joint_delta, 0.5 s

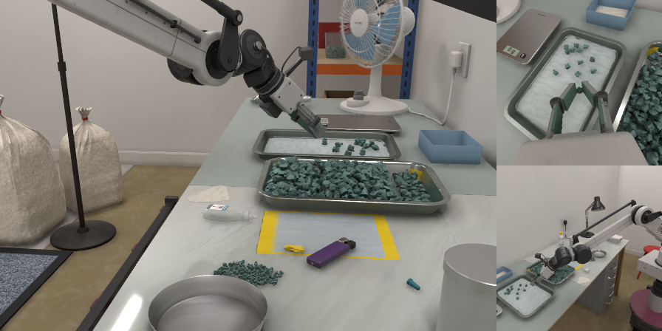R joints 18 58 115 -21 48 -150, 981 -378 811, 56 -46 -69, -64 -77 0, 13. Torso joints 145. Base. Camera -17 -646 1074, 87 37 -32, 39 -92 -1

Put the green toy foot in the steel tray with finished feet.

R492581473501492496487 B500500500
